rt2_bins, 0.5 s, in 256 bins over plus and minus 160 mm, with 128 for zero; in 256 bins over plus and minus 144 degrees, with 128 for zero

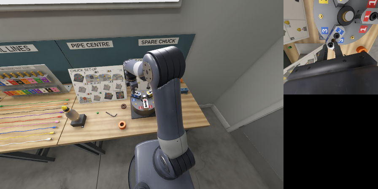R 514 171 153, 0 0 -100, -94 -34 1, 24. Base. Head -5 50. Camera 18 147 699, 64 -6 -77, -9 -100 0

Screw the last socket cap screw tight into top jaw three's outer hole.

0 128 128 128 128 128 183 200 128 128 128 128 128
